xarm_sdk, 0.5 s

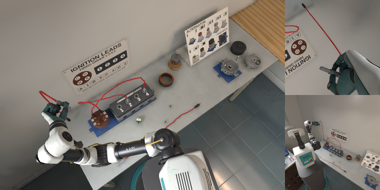R 412 -440 567, -37 -92 -11, 82 -27 -50, 0, tips 16 36 105, 19 56 107, 6 45 63, -10 43 56, -22 42 51. Base. Camera 158 -14 1374, -10 -42 -90, -97 24 -1
arm.set_servo_cartesian([412.3, -439.7, 566.7, -102.7, 59.3, 146.9])
arm.set_gripper_position(0)
arm.move_thumb(16.2, 35.7, 105.1)
arm.move_index(18.9, 55.9, 106.9)
arm.move_middle(6.3, 44.9, 62.7)
arm.move_ring(-10.2, 43.2, 55.7)
arm.move_little(-21.9, 41.8, 50.6)
base.move(0.0, 0.0, 0.0)

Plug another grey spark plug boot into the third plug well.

arm.set_servo_cartesian([359.6, -425.5, 576.5, -68.8, 56.8, 176.1])
arm.move_thumb(19.6, 49.9, 97.8)
arm.move_index(22.1, 40.2, 96.9)
arm.move_middle(6.3, 44.9, 62.6)
arm.move_ring(-10.6, 42.8, 55.3)
arm.move_little(-21.5, 41.7, 50.5)
base.move(0.1, 0.1, 0.0)
